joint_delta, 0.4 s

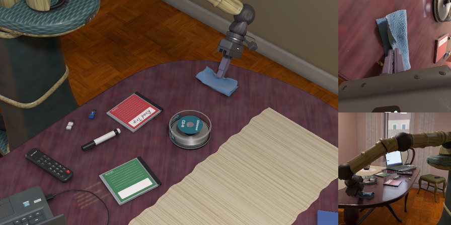R joints -36 89 -20 37 -12 79 45, 625 189 24, -5 -65 -76, -14 -75 65, 2. Torso joints 718. Camera 1182 -1213 1328, -34 62 -71, 88 48 0

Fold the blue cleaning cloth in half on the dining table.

R499499500504500496501499
